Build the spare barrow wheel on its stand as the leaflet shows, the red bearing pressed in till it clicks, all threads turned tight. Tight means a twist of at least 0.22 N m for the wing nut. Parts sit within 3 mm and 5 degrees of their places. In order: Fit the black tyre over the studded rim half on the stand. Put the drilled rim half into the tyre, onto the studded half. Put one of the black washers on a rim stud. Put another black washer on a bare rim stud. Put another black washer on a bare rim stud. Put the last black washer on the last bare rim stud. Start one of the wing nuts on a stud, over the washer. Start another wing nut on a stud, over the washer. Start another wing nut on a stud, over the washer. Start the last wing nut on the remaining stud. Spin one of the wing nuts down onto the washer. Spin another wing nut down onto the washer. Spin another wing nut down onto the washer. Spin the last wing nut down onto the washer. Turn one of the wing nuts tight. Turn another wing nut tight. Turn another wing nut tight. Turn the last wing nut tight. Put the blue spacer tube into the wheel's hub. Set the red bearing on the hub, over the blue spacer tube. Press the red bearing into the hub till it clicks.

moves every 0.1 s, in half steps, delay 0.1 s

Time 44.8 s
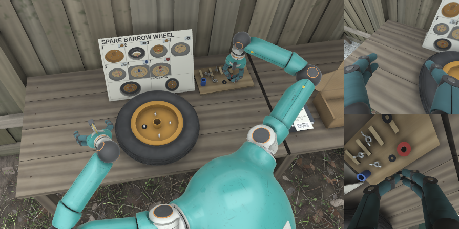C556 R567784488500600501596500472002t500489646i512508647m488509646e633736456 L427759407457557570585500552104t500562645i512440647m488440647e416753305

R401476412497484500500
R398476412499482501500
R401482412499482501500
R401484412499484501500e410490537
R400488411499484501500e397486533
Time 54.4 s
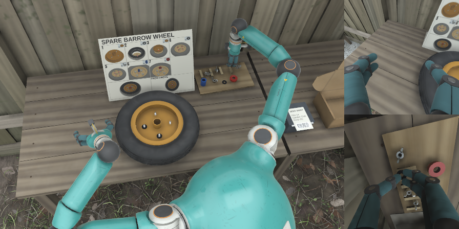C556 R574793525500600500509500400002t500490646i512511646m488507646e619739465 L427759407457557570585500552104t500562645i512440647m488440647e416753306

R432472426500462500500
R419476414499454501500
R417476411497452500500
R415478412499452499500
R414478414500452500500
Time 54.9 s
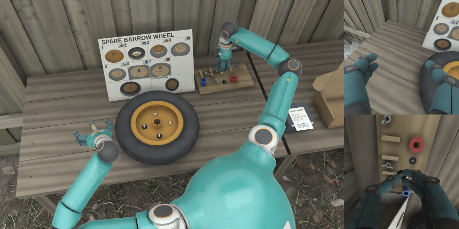C556 R555785505500600500546500411002t500490646i512511646m488507646e617737466 L427759407457557570585500552104t500562645i512440647m488440647e416753306

R409476415499450501500e455486514
R408476417499450501500e445484516
R408480419500452500500e436486516
R408484419499452499500
R405488419497450500500
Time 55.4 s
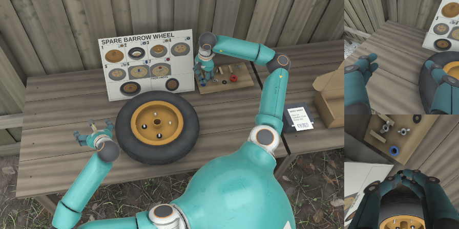C556 R531779482500600501581500441002t500490646i512511646m488507646e601734470 L427759407457557570585500552104t500562645i512440647m488440647e416753305

R402492422499450501500
R401496424499452501500
R401498427500452500500
R400500428500450500500e393494489
R400502431499452501500e400494482
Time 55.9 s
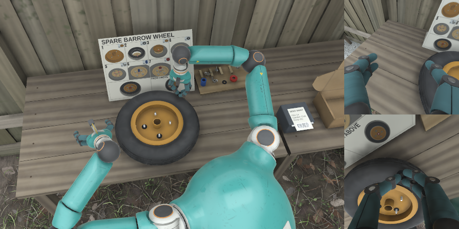C556 R505777460501600500599499484002t500490646i512511646m488507646e574733470 L427759407457557570585500552104t500562645i512440647m488440647e416753306

R408502439500458503500
R424504449501464501500
R448508465500474500500
R470510482499486501500
R487510493
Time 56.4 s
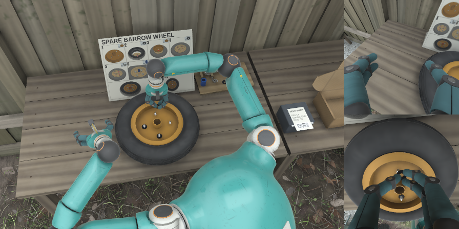C556 R485779447501600500599499517002t500490646i512511646m488507646e555734465 L426759407457557570585500552104t500562645i512440647m488440647e416753306

R496508499
R500506500
R501502501500498500500
R501500501
hold
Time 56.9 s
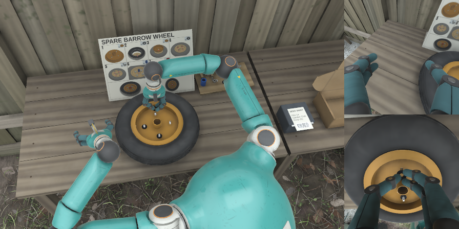C556 R484780446500600500598500519002t500490646i512511646m488507646e555734465 L427759407457557570585500552104t500562645i512440647m488440647e416753305

R500504500
R501516499
R500530497
R499530499
R499520499
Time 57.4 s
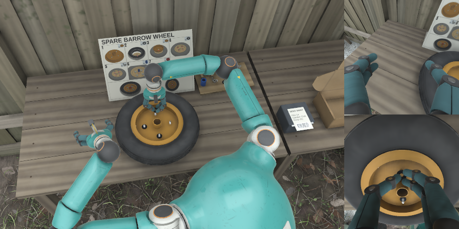C556 R484784446500600500598500519002t500490646i512511646m488507646e555737466 L427759407457557570585500552104t500562645i512440647m488440647e416753305

R500516500
R500514500
R500508500
hold
hold
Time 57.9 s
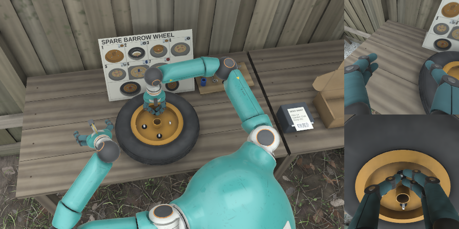C556 R484788446500600500598500519001t500490646i512511646m488507646e555738466 L427759407457557570585500552104t500562645i512440647m488440647e416753305

R501502501m500493497
R501504501t500506496i500496498m500497498
R500506500t500498499i500501500m500504500
R499502501t500493500i500505500m500509500
R500480500t500492501i500506501m500510501
R504458501500502500500t500492501
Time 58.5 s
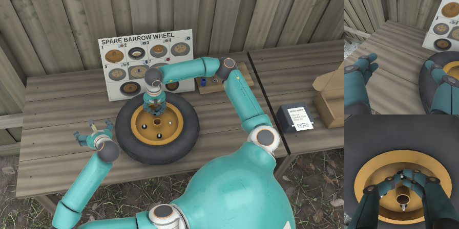C556 R484788446500600500598500519008t500487645i512513646m488512646e555738466 L427759407457557570585500552104t500562645i512440647m488440647e416753305

R518448513500512500500t500497500m500503500
R541454527500526500500i500501500
R571470548500544500500
R596488565500560500500e603488524
R609498572500566500500e616492520
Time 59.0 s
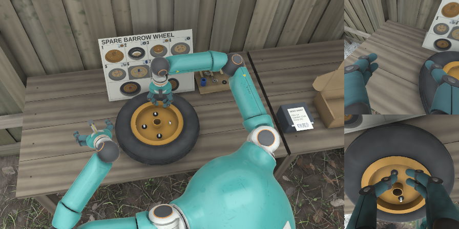C556 R495777454500600500600500493017t500482645i512516647m488516646e570733469 L426759407457557570585500552104t500562645i512440647m488440647e416753305

R609498572500566500500e616496511
R609500572499566499500e610502503
R608502573499566499500e607502494
R606512572499566499500
R605520571501566499500
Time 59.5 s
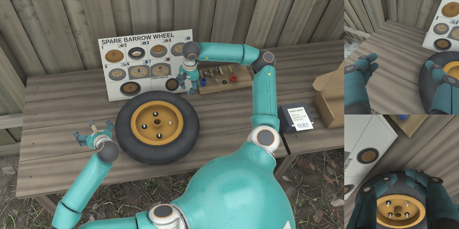C556 R524778474499600500577500436017t500482645i512516647m488517646e601733470 L427759407457557570585500552104t500562645i512440647m488440647e416753305

R605530571501564499500
R605534571499564499500
R603536569499564499500
R602536568501562499500
R592538561501556499500
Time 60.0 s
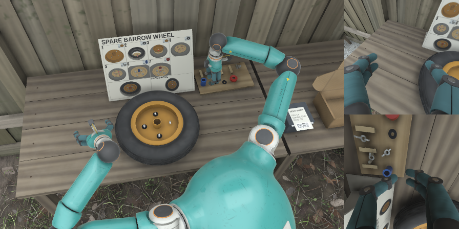C556 R553786493500600499526500403017t500482645i512516647m488517646e623737463 L427759407457557570585500552104t500562645i512440647m488440647e416753305

R578538552500548500500
R548536534500530500500
R520532514501514499500
R506522503
R500512500
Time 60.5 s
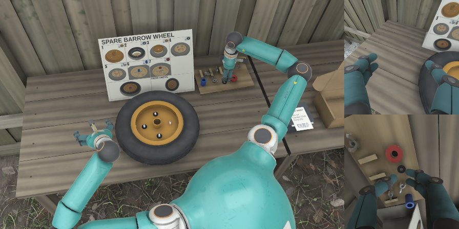C556 R567796503500600500495500400017t500482645i512516647m488517646e628738460 L427759407457557570585500552104t500562645i512440647m488440647e416753305

R500506500
hold
hold
hold
R500514500
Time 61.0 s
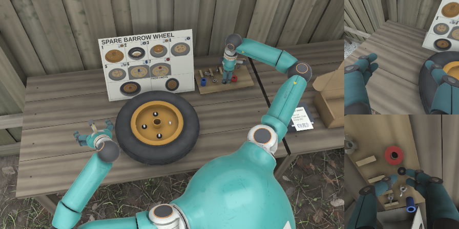C556 R567797503500600500495500400017t500482645i512516647m488517646e628738460 L427759407457557570585500552104t500562645i512440647m488440647e416753305

R501528499
R501532499
R500526500
R500514500
hold
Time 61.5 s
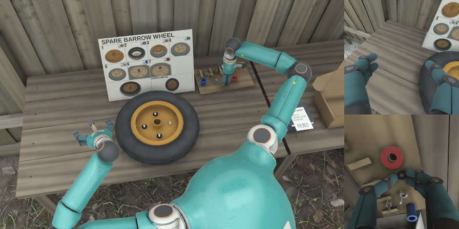C556 R567802502500600500495500400017t500482645i512516646m488517646e629739460 L427759406457557570585500552104t500562645i512440647m488440647e416753305

hold
Rt500504500i500497500m500497500
Ri500496500m500496500
Rt500504500
Rt500504500i500496500m500496500
Rt500505500i500496500m500496500
Ri500496500m500496500
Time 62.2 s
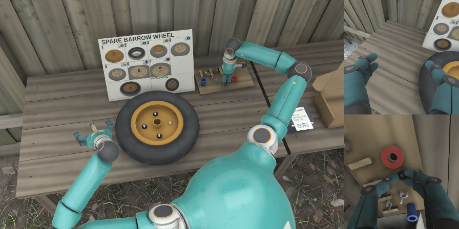C556 R567802503500600501495501400010t500486645i512512646m488512646e629739460 L427759407457557570585500552104t500562645i512440647m488440647e416753305

Rt500505500i500496500m500496500
Rt500505500i500501500m500496500
Rt500505500i500501500m500496500
Rt500502499i500498499m500499499
Rt500506497i500494498m500495498
Rt500509495i500491497m500492496
R501504499t500510495
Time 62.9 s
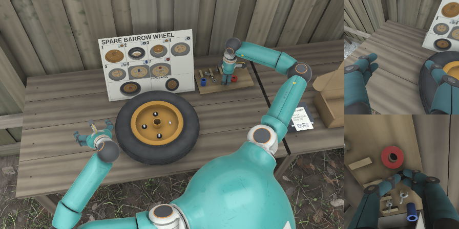C556 R567802503500600501495501400004t500489645i512511647m488509647e629739460 L427759406457557570585500552104t500562645i512440647m488440647e416753305

R501488499
R500470497
R494452494
R487446487500498500500
R462446465499496501500
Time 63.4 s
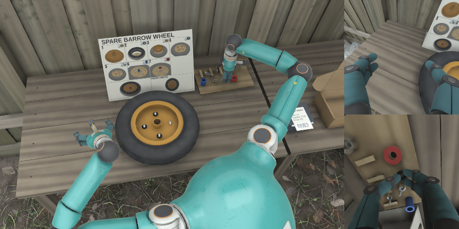C556 R566794501500600500496500400004t500489645i512511647m488509647e628738460 L427759407457557570585500552104t500562645i512440647m488440647e416753305

R436452439499494501500e476484510
R419456422500492500500
R414460414500490500500
R414464414499490499500
R412464415499490499500
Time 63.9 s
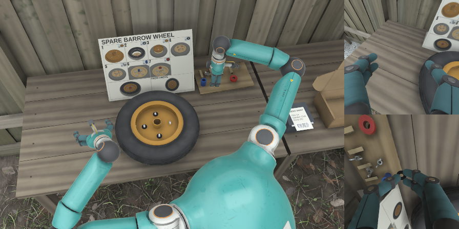C556 R546782481500600500503500400004t500489645i512511647m488509647e618735465 L427759407457557570585500552104t500562645i512440647m488440647e416752305

R411470414499492501500e425480521
R411478411499492501500
R411488411499490501500
R409498410499490501500
R408504411500490500500e395486506
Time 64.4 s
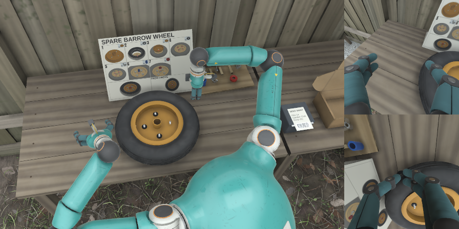C556 R522777457500600500512500401004t500489645i512511647m488509647e594730470 L427759407457557570585500552104t500562645i512440647m488440647e416753306

R409504412500490500500e393484497
R419502419499492501500e402486490
R431502431499494501500
R452506452499494501500
R472510472
